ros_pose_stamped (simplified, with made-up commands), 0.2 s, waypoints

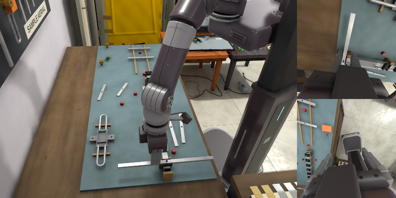R 342 67 260, 0 0 -100, 0 -100 0, 94. L -176 645 92, -1 0 -100, 91 -42 -1, 30. Base. Camera -537 903 667, 66 -42 -63, -53 -85 2
right_pose: {position: {x: 0.3425, y: 0.0672, z: 0.2603}, orientation: {x: 1.000, y: 0.000, z: 0.000, w: 0.001}}
right_gripper: {position: 0.0940}
left_pose: {position: {x: -0.1762, y: 0.6454, z: 0.0915}, orientation: {x: -0.844, y: -0.537, z: 0.003, w: 0.001}}
left_gripper: {position: 0.0299}
base: {forward: 0.0000, left: 0.0000, turn_left: 0.000}

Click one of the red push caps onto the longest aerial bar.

right_pose: {position: {x: 0.3425, y: 0.0673, z: 0.2603}, orientation: {x: 1.000, y: 0.000, z: 0.000, w: 0.001}}
left_pose: {position: {x: -0.1447, y: 0.6298, z: 0.0956}, orientation: {x: -0.829, y: -0.560, z: 0.001, w: -0.002}}
